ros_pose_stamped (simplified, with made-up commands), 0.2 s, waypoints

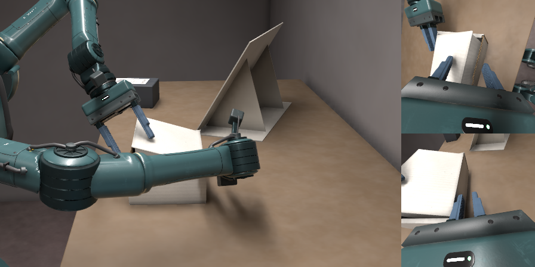R 582 -44 63, -11 90 -41, 99 12 0, 20. L 414 -13 107, 46 -42 -78, -86 1 -51, 69. Base. Camera 458 -1160 500, 8 95 -31, 100 -8 0
right_pose: {position: {x: 0.5823, y: -0.0438, z: 0.0629}, orientation: {x: -0.559, y: -0.627, z: -0.359, w: 0.407}}
right_gripper: {position: 0.0197}
left_pose: {position: {x: 0.4135, y: -0.0127, z: 0.1072}, orientation: {x: -0.622, y: 0.709, z: -0.330, w: 0.037}}
left_gripper: {position: 0.0685}
base: {forward: 0.0000, left: 0.0000, turn_left: 0.000}

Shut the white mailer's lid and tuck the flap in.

right_pose: {position: {x: 0.5825, y: -0.0442, z: 0.0628}, orientation: {x: -0.559, y: -0.628, z: -0.359, w: 0.406}}
right_gripper: {position: 0.0199}
left_pose: {position: {x: 0.4036, y: -0.0137, z: 0.0918}, orientation: {x: -0.641, y: 0.710, z: -0.291, w: -0.006}}
left_gripper: {position: 0.0725}
base: {forward: 0.0000, left: 0.0001, turn_left: 0.000}
